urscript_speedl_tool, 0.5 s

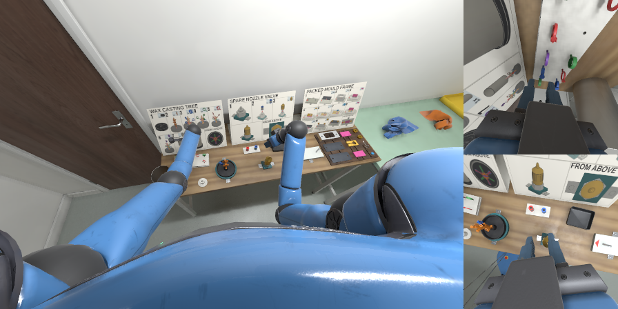R 196 657 454, -21 91 36, 87 0 50, 30. L -301 802 481, -49 87 -5, 9 0 -100, 26. Base. Camera 875, 0 86 51, 100 0 0

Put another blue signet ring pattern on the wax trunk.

speedl(in_tool([0.000, 0.000, 0.000, 0.00, 0.00, 0.00]), a=5) # right
rq_move(175) # right
speedl(in_tool([0.023, 0.000, 0.039, 0.00, -0.02, 0.00]), a=5) # left
rq_move(183) # left
set_base([0.000, 0.000, 0.000])
